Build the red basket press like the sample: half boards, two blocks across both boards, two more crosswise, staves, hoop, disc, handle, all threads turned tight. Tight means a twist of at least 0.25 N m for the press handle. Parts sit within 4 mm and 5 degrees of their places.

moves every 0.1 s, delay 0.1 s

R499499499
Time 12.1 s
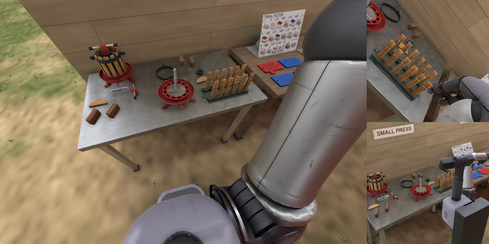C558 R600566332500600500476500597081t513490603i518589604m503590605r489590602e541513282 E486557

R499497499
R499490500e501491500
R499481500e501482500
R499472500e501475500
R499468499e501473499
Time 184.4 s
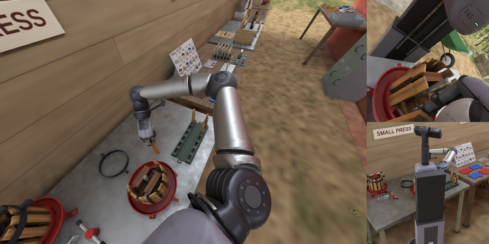C553 R461618312501600499523499403004t511529605i520543606m505547605r492536547e522557326 E460552

R468500459500456500500
R468499459500456500500
R467499459500456500500
R467499458500456500500
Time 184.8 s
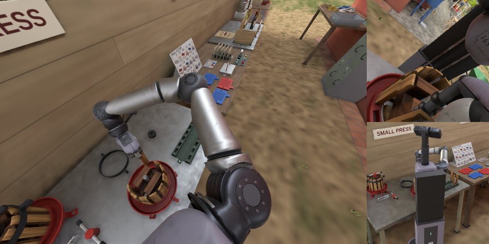C553 R448617296501600500575499434004t512529605i520543606m505547605r492536547e495556319 E460552

R468500458500456500500
R471501460500456500500e450494461
R484505465500462500500e463493467
R499509472500469500500
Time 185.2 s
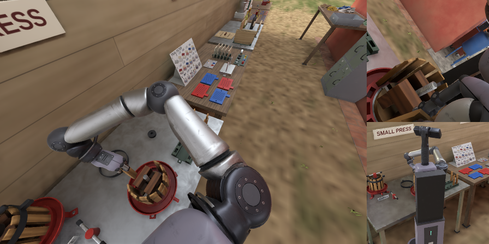C553 R437618282502600500598498482004t512529605i520543606m505547605r492536547e477555307 E460552

R514512484500481500500
R522512494
R519508499
hold
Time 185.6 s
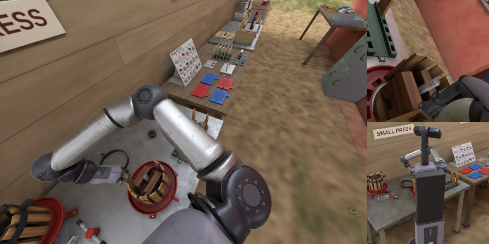C553 R440621277502600501600498504004t512529605i520544606m505547605r492536547e476554306 E460552

hold
hold
hold
R500499500500501500500
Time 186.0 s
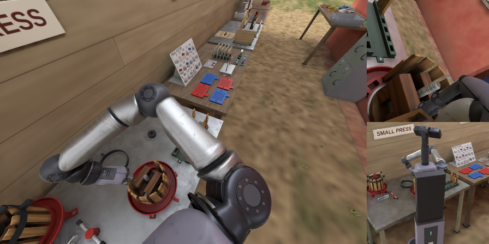C553 R443622277502600501600498504004t512529605i520544606m505547605r492536547e478554307 E460552

R499499500500504500500
R499498500500509500500
R498497500500512500500
R498497501500513500500
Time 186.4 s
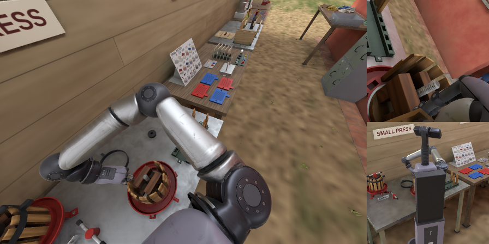C553 R443622277502600500600498500004t513529605i520544606m505547605r492536547e478554307 E460552

R499499500
R500502499
R500505499
R500506499
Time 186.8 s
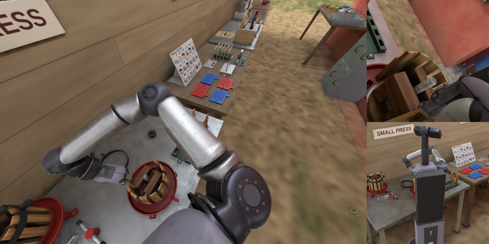C553 R442622277502600500599498489004t513529605i520544606m505547605r492536547e478554308 E460552

R501506499
R502506499500500501500
R502506499500500502500
R502506500
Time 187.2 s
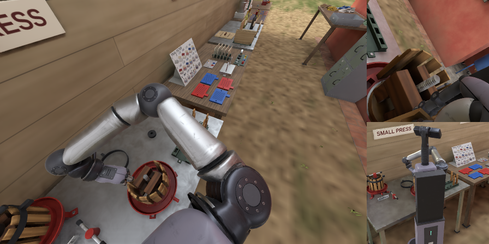C553 R442624277502600500599498489004t513529605i520544606m505547605r492536547e478555308 E460552

R502506499500500502500
R503506499500500502500
R503506499
hold
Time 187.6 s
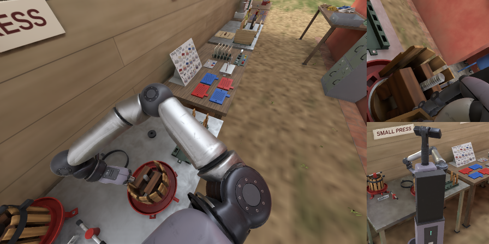C553 R443627277499600500599501489004t513529605i520544606m505547605r492536547e479556309 E460552

hold
hold
hold
R500500500t502508497i500497499m500498499
R500501500t500499500i500501500m500499500
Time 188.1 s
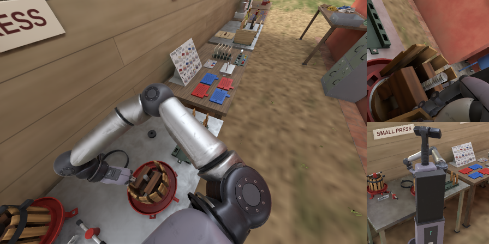C553 R444628277499600500599501489004t513529605i520544606m505547605r492536547e479556310 E460552

Rt500499500i500502500m500502500
R500500499t500498500i500505501m500503500
Rt501498500m500505500
R500497499500501501500t501494499i500512500m500508500r500499502
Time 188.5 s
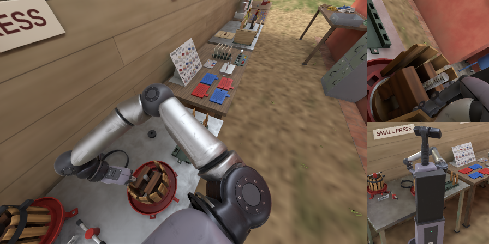C553 R443628277499600500599501489009t512526605i520545606m506550605r492536547e479556310 E460552

R502485502500504501500i499513499m500505500r500499504
R506472507500508500500t500498499i500508499r500498505e515488508
R514468519500520500500i500503499r500499505e530486517
R522472530500533500500t500502500r500499504e545488525
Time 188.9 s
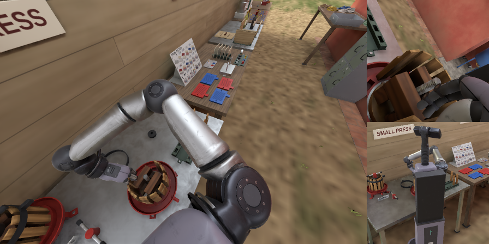C553 R445622279498600500598502482021t513522604i519556606m506555605r492534551e482554311 E460552

R528481540500542500500r500500503e556492528
R531488543499544500500e562496526
R532493545499545500500e565500522
R532496544500545499500e565503517
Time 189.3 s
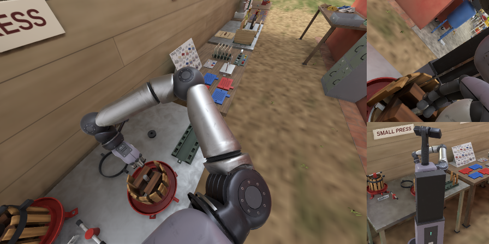C553 R454616292498600500578502438019t513523604i519555605m506555605r492534555e499551320 E460552

R531497545500545499500e565506512
R531499545500545499500
R531500545500545500500
R532501545500545500500
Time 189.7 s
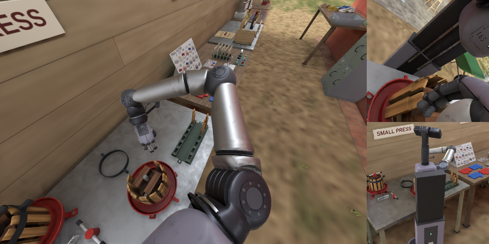C553 R465615309499600501534501406019t513524604i519555605m506555605r492534555e522552325 E460552

R532501545500545500500
R531503545500545500500
R531505545500544500500
R530506545500544500500
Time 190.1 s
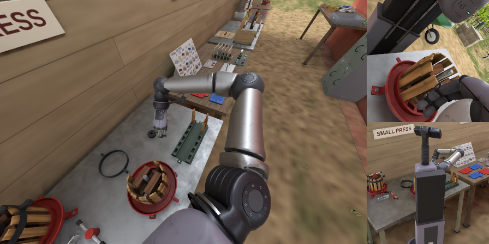C553 R476616325499600501479501402019t513524604i519555605m506555605r492534555e543556323 E460552

R531507545500544500500
R531509545500545500500
R531510545500545500500
R530511544500545500500
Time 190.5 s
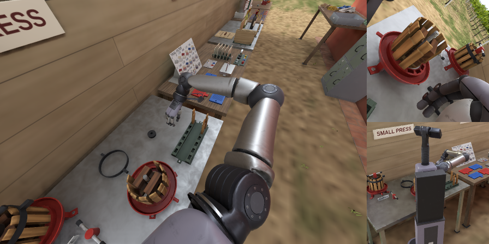C553 R489620344499600500426500433019t513524604i519555605m506555605r492534555e561564316 E460552

R530512544500545500500
R530512544500545500500
R530512545500545500500
R530512545500545500500
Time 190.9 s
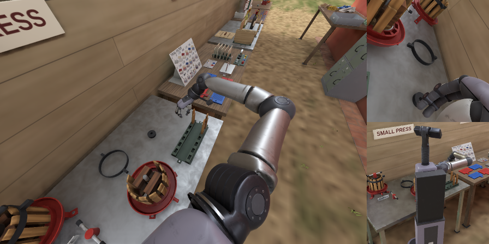C553 R499624360499600500402499482019t513524604i519555605m506555605r492534555e569571311 E460552

R530513545500545500500
R529514543500544500500
R525521536501537500500
R519530527500528500500
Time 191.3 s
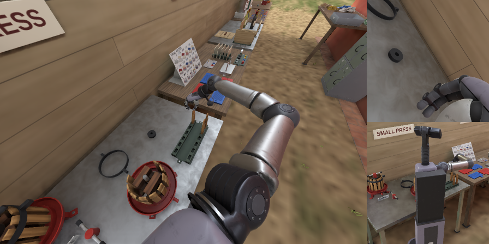C553 R509628374499600500404499529019t513524604i519555605m506555605r492534555e571574308 E460552

R511535516500516499500
R504533507t500504500i501495500m500497500
R500522501m500496500
R499511499501500500500t499504500i500494500m500496500
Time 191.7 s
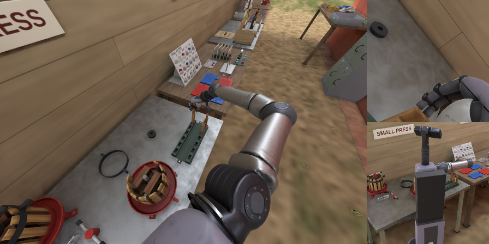C553 R513640379500600499412500547016t513525604i520553606m506553605r492534555e570573310 E460552

Rt499504500i500494500m500496500
Rt500504500i500494500m500496500
Rt500504500i500494499m500496500
Rt500499500i500499499m500496500
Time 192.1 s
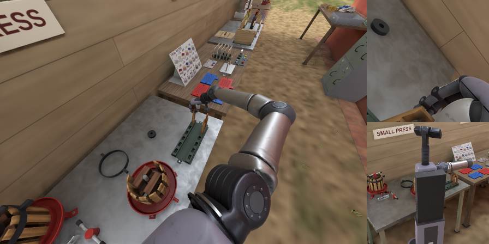C553 R513642380499600500412499547006t512529605i521546606m506548605r492534555e569573310 E460552

Rt500502499i499498499m499500500
Rt501507498i499496499m500499499
Rt501512496i499494498m500498498r500500498
Rt502513496i498493498m500496498
Rt501512496r500500497
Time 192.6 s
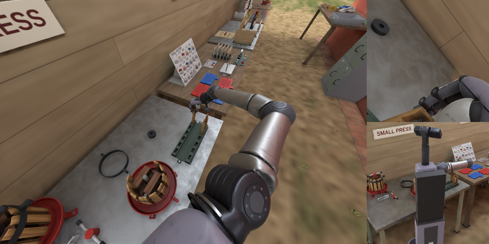C553 R513642380499600500412499547004t512530604i521546606m506547605r492534554e569573310 E460552

R499497499m499496498
R499484499r500500498
R498470497500498500500r500500498
R490463488500489500500
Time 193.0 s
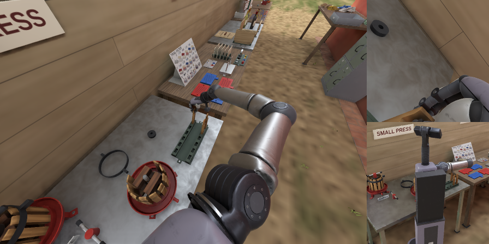C553 R512638379499600500411499546004t512530604i520546606m505547605r492534551e571574309 E460552

R480465476500478500500r500500498
R470475465500466500500
R464484459500459500500r500501498
R461490456500455500500
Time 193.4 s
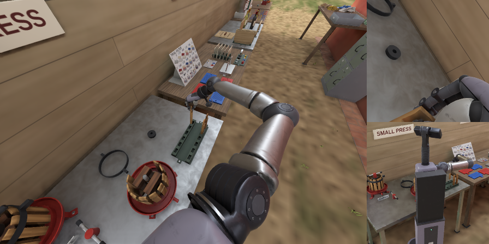C553 R504628369499600500401499513004t512530604i520546606m505547605r492534549e570572310 E460552

R460492455500455500500e480484516
R460493454499455500500r500501499e475485518
R460493454499455500500
R460493454499454501500
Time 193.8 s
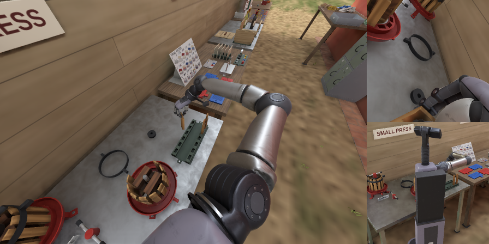C553 R490625354500600500409500459004t512530604i520546606m505547605r492535548e562566316 E460552

R460493455500454501500
R460493455500455501500
R461493455500455500500
R461493454499455500500
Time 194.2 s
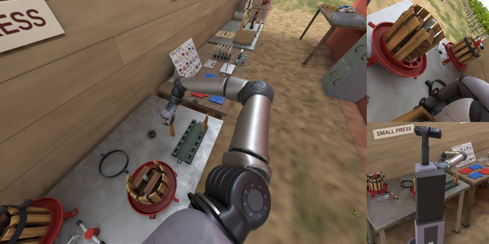C553 R478624340499600500439499421004t512530604i520546606m505547605r492536547e552562321 E460552

R461493454499455500500
R460493454500455500500e442492509
R460493454500455500500
R461493454500455500500
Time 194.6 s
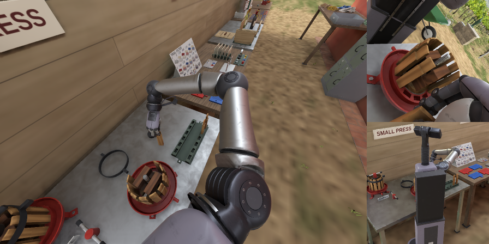C553 R463621322500600499497499400004t512530604i520546606m505547605r492536547e527556326 E460552

R461493455500455500500
R461493454500455500500
R461493454500455500500
R461493454499455500500
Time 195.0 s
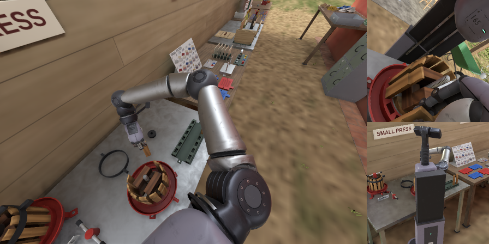C553 R451619308501600499544499410004t512530604i520546606m505547605r492536547e510555324 E460552

R463494454499456500500
R475499456500462500500e453504477
R491504459500470500500e470502483
R509509468500482501500e491501495
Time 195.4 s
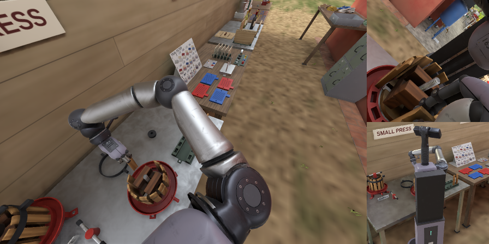C553 R440618293502600499583498444004t512530604i520546606m505547605r492536547e489554316 E460552

R519511478500491501500
R517508488
R509504495500500500500
hold
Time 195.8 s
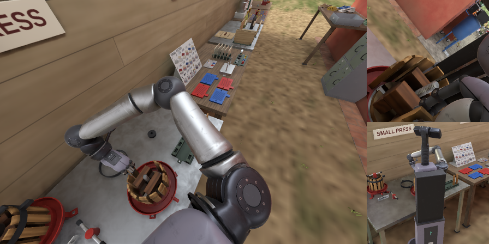C553 R444621286501600499589499454004t512530604i520546606m505547605r492536547e487554315 E460552

hold
hold
R503499500500503500500
R505500501500506500500
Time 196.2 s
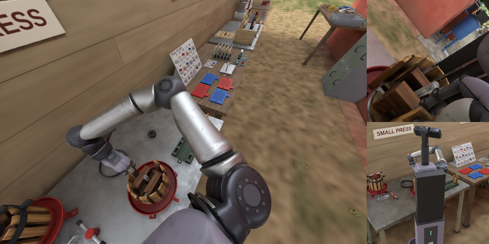C553 R444622286501600499589498454004t512530604i520546606m505547605r492536547e487554315 E460552

R506500502500508500500
R505501502500507499500
R503502501
R501504500500502500500
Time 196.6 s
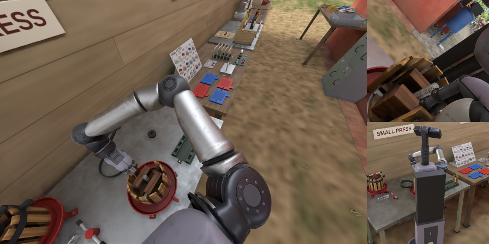C553 R446622286502600499584498446004t512530604i520546606m505547605r492536547e490554316 E460552

R500505499
R500506499
R499506498501500499500
R498506497501500498500
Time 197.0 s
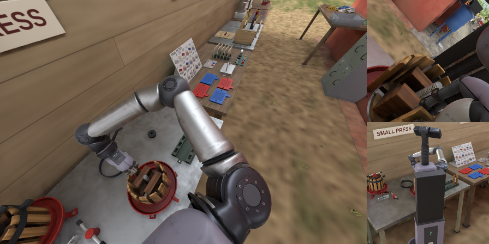C553 R446624287501600499584498445004t512530604i520546606m505547605r492536547e490555317 E460552

R497506497502500498500
R497506497
R497506497502500498500
R498506497
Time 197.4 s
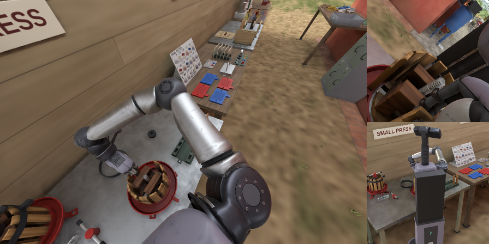C553 R446626286504600501584497445004t512530604i520546606m505547605r492536547e488556316 E460552

R498505497501500498500
hold
hold
hold
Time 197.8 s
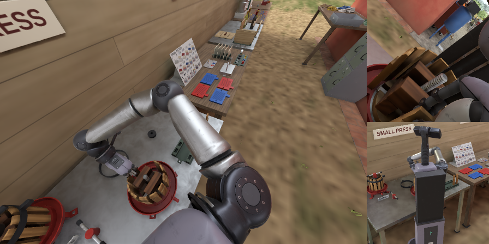C553 R445628285506600502584496445004t512530604i520546606m505547605r492536547e486557315 E460552

Rt501508498i499494498
R500500500t501503499i500498499m500499499
Rt500499500i500501500m500501500
Rt500498500i500502500m500502500
Rt500497500i500503500m500503500
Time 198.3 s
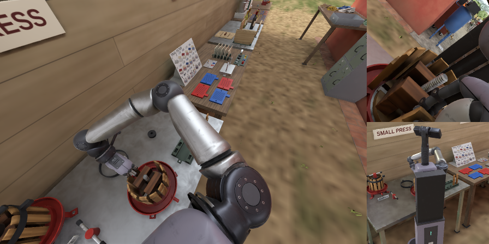C553 R445628286506600502584496445006t512529604i520546606m505548605r492536547e486558315 E460552

R501497499t500496500i499504500m500504500
R502486500500502500500t501496500i500508500m500505500r500499503
R506474504500506500500r500498505
R516468513500518500500r500498505
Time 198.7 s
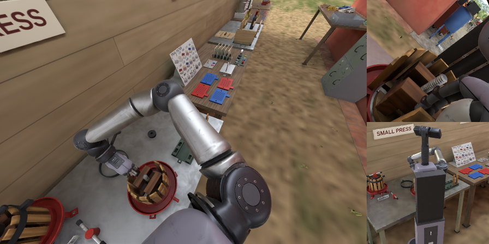C553 R445627286506600502583496445014t512525604i519551606m505552605r492535548e486557315 E460552

R527471523500531501500m500501501r500499505e554485521
R536479531500540501500e569491524
R540487534500542501500e575497521
R541493535500543500500
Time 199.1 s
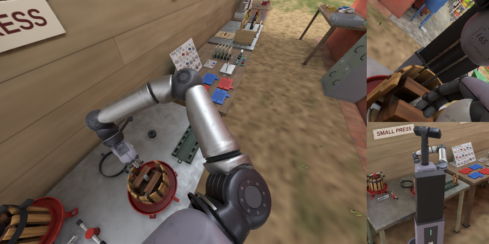C553 R453617293505600500563497422019t512524604i520555606m505555605r492533554e502551321 E460552

R541496535500543500500
R541498535501543500500
R541499535501543500500
R541501535501543501500
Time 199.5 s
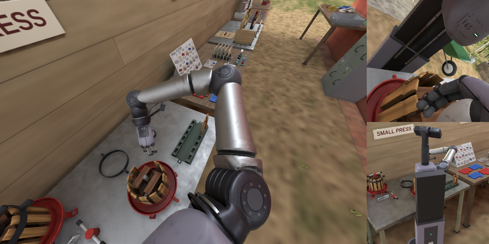C553 R469615307503600498508498400019t512524604i520555606m505555606r492533555e536553324 E460552

R541502535500543501500
R541504536501542500500
R541505535501542500500
R540507535501542500500
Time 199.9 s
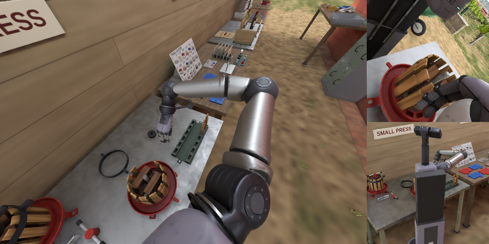C553 R482616319501600497463498407019t512524604i520555606m505555606r492533555e555559319 E460552

R540508535501543500500
R540510535500543499500
R540512535500543499500
R539513535501543499500
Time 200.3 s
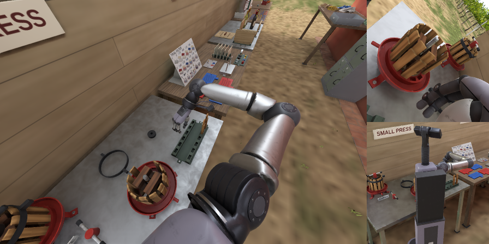C553 R496619331500600498421498438019t512524604i520555606m505555606r492533555e573575307 E460552

R539513535501543499500e520531467
R539513535501543499500e516525469
R540513535501543499500
R540513535501542499500
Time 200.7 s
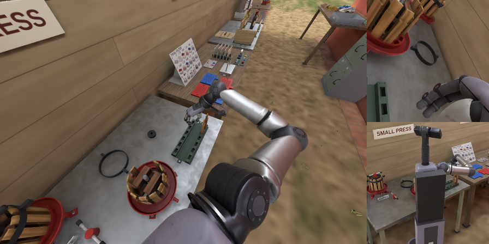C553 R510624344499600498401499487019t512524604i520555606m505555606r492533555e581587295 E460552

R538515534501541499500
R531523528501534499500
R522531520501524499500
R511535510501513499500
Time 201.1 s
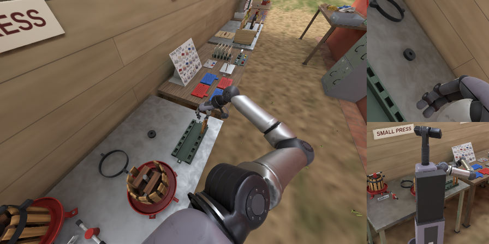C553 R523629356499600499407500536019t512524604i520555606m505555606r492533555e584592287 E460552

R504532504t500504500i500494499m500495499
R500522501t500505500i500493499
R499511500m500495500
Rt500504500i500495500m500496500
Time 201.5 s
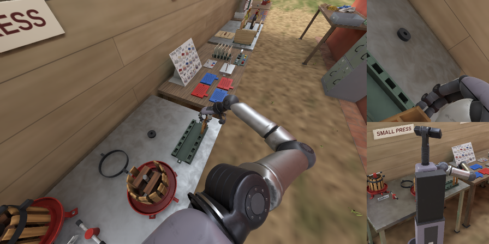C553 R527641359500600500411500546012t512526604i520551605m505551605r492533555e584593286 E460552

Rt500504500i500496500m500496500
Rt500504500i500496500m500495500
Rt500501500i500499500m501500500
Rt501506498i499498499m500499499
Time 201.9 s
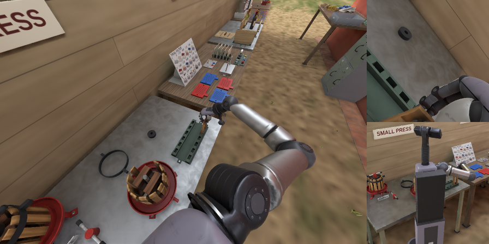C553 R527642359500600500411500546006t512529605i520547606m505547606r492533555e584593286 E460552

Rt501510496i499496498m500497497r500500498
Rt501512496i499495498m499495497
Rr500500497
R499499499i499494498m500495498
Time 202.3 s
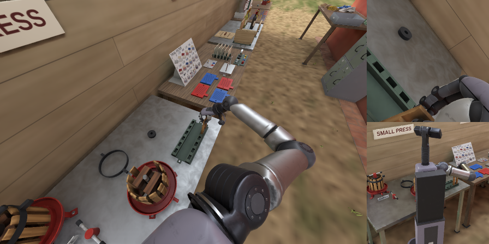C553 R527642359500600500411500546004t512531604i520547605m505547605r492533553e584593286 E460552

R499497499r500500498e499504499
R499486499r500500498
R497473498500499500500
R489464492500491500500i498495498r500500498
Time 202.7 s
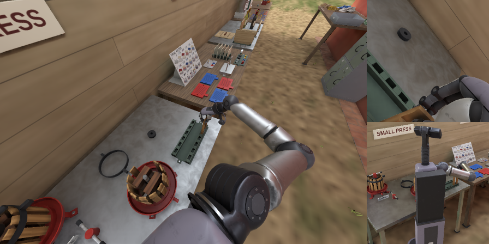C553 R527638359500600500411500546004t512531604i521546605m506547605r492534550e584593286 E460552

R478464485500481500500
R466473477500470500500
R458482472500463500500t502511496r500501498
R454490468500459500500
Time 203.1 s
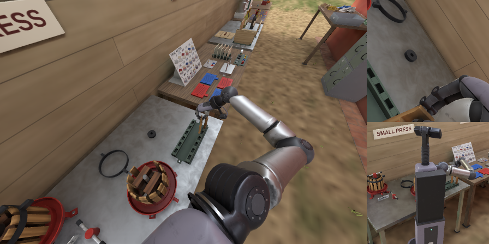C553 R517628352500600500401500517004t512531604i520547605m506547605r492534549e583590291 E460552

R453492467500458500500
R453492467500458501500
R453492467499458501500r500501499
R453492467499458501500
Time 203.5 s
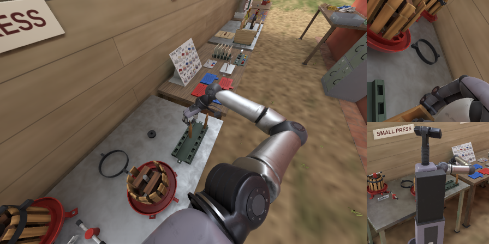C553 R500625341499600500406499466004t513531604i520547605m506547605r492535547e577580303 E460552

R453493467500458500500
R453493467500458500500
R453493466500458500500
R453492466499458500500
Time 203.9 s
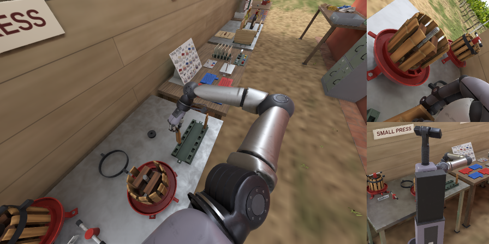C553 R486623331500600500430500428004t513531604i520547605m506547605r492535547e566568313 E460552

R453492466499458501500
R453492467499458501500
R453492466500457501500
R453492466500457500500
